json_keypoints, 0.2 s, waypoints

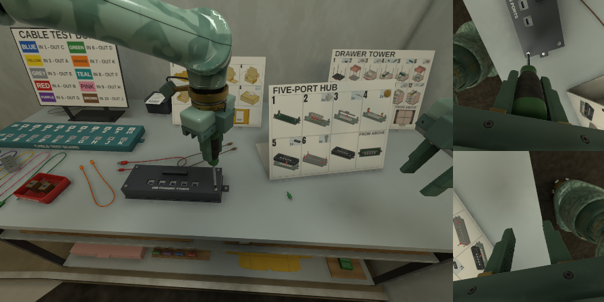R 377 -322 232, 0 0 -100, -100 0 0, 38. L 464 50 199, 1 1 -100, 86 -51 0, 29. Base. Camera 176 4 466, 74 4 -68, 5 -100 0
{"right": {"points": [377.6, -321.9, 352.2, 406.4, -322.3, 232.1, 348.0, -322.1, 232.3]}, "left": {"points": [462.8, 49.0, 318.8, 484.5, 37.3, 198.8, 442.7, 62.3, 198.7]}, "base": [0.0, 0.0, 0.000]}

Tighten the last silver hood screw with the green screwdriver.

{"right": {"points": [378.0, -322.2, 351.9, 407.1, -322.5, 231.9, 348.7, -322.0, 231.9]}, "left": {"points": [462.8, 47.0, 308.8, 480.1, 37.2, 188.8, 447.4, 58.4, 188.7]}, "base": [-0.1, 0.4, 0.000]}
